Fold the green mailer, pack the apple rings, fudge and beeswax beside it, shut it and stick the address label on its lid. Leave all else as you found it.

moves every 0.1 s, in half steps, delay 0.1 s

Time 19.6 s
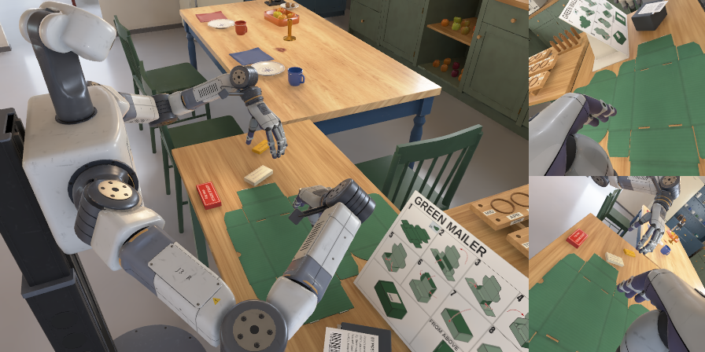C537 R527672436493598519467480592096t515488623i521606624m504606625r487607622l472604602e497639339 L502679522493599490434502575096t515512623i521394624m504394625r487393622l472396602e422664565

L524512415509534492500e557484482
L516510427508530494500e549482483
L513510440508526494500e541484484
L508508453507520495500e534486487
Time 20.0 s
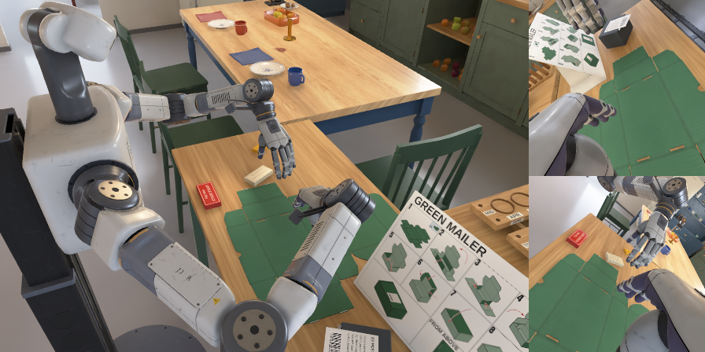C537 R527672436493598519467480592096t515488623i521606624m504606625r487607622l472604602e497639339 L507682506496600499454499589096t515512623i521394624m504394625r487393622l472396602e432660562

L505506465505514498500e525488491
L504502479504510498500
L502502490
hold
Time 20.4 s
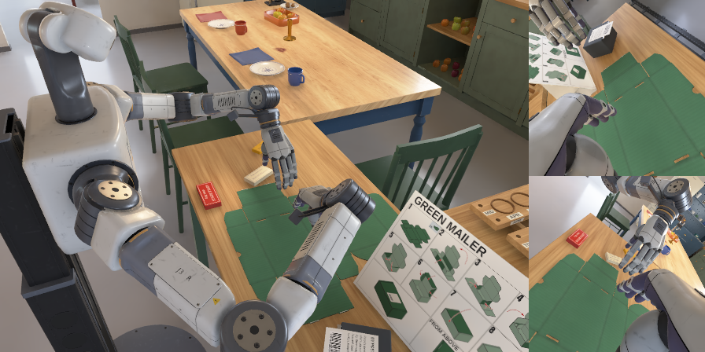C537 R527672436493598519467480592096t515488623i521606624m504606625r487607622l472604602e497639339 L508683499498600503463496593096t515512623i521394624m504394625r487393622l472396602e436659560

L500500500
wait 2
Lm500501500
Li498500500m500515500r500508501l500501501
Li496500500m500547485r500538496l502520507
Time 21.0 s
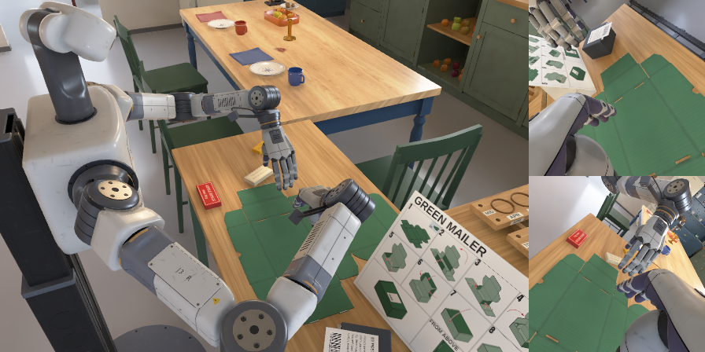C537 R527672436493598519467479592096t515488623i521606624m504606625r487607622l472604602e497639339 L508683499498600503463497593096t515512623i521394624m504395625r487393622l472396602e436659560

Li495500500m501555465r502563471l505552498
Lm502541453r502553450l507562471
Li498500500m502517464r502526452l505541452
Lm501505483r501505473l502514462
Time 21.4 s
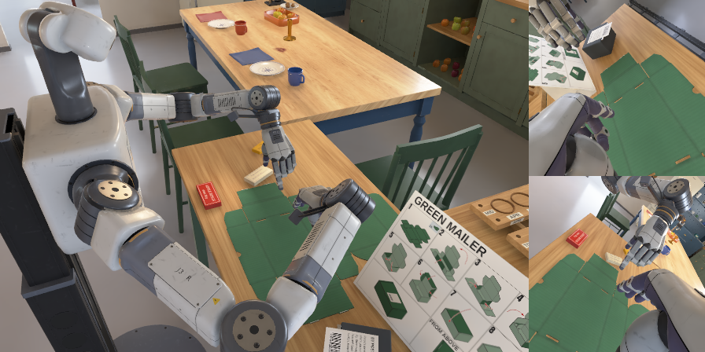C537 R527672436493598519467479592096t515488623i521606624m504606625r487607622l472604602e497639339 L508683499498600503463497593072t515512623i516396624m505454584r489459583l478457589e436659560

Lm501502495l500500483
hold
Rm500499500 Lm500500499r500500498l500499497
Ri498500500m500485500r500492501l500499501 Ll501500498
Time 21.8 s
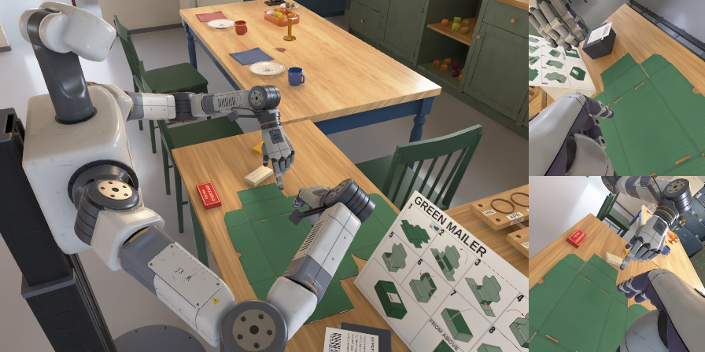C537 R527672436493598519467479592096t515488623i521606624m504606625r487607622l472604602e497639339 L508683499498600503463497593072t515512623i515395624m506457575r490460567l478461561e436659560

Ri496500500m500453485r500462496l502480507 Ll501500499
Ri495500500m501445465r502437471l505448498
Rm502458453r502447450l507438471
Ri498500500m502482464r502474452l505459452
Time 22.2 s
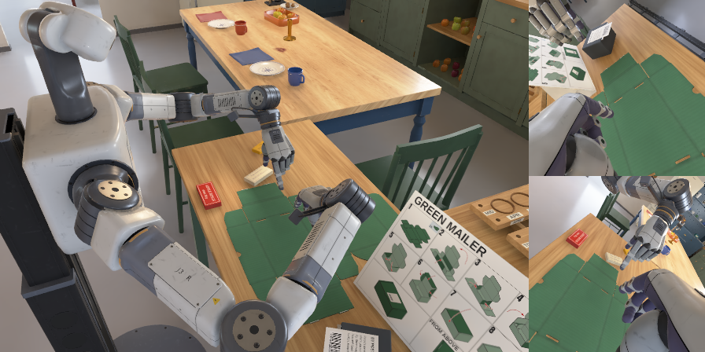C537 R527672436493598519467479592074t515488623i516605624m505548592r489544594l477552600e497639339 L508683499498600503463497593072t515512623i515394624m506456574r490460566l479461560e436659560

Rm501495483r501495473l502486462
Rm501499495l500500482
Rr500501497
R512512503t500511501i500489501m500500499r500501498l501501498 L505506487
